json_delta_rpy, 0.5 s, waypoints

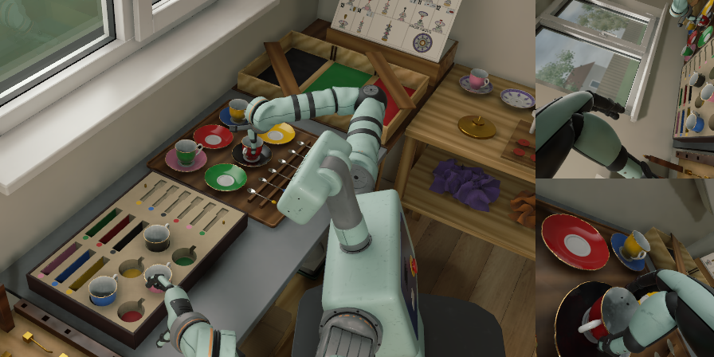R 433 -555 59, 0 0 -100, 20 -98 0, 53, tips 12 7 105, 20 73 106, 5 72 105. L 471 309 330, 58 -26 -77, -30 81 -50, 81, tips 13 10 103, 18 -89 104, 3 -90 105. Camera 241 1026 1259, 7 -77 -64, -99 -15 7

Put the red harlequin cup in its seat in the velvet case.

{"right": {"position": {"x": 2.5, "y": 10.8, "z": 49.6}, "rotation": {"roll": 0.0, "pitch": 0.0, "yaw": 1.5}, "grip": 0.47, "thumb": {"thumb_x": 1.2, "thumb_y": 13.3, "thumb_z": -0.9}, "index": {"index_x": -0.8, "index_y": -8.3, "index_z": -0.1}, "middle": {"middle_x": 0.0, "middle_y": -6.4, "middle_z": -1.1}}, "left": {"position": {"x": -0.1, "y": 0.2, "z": 0.0}, "thumb": {"thumb_x": 0.0, "thumb_y": -0.1, "thumb_z": 0.0}, "index": {"index_x": 0.1, "index_y": 0.1, "index_z": 0.0}, "middle": {"middle_x": 0.0, "middle_y": 0.1, "middle_z": 0.0}}}
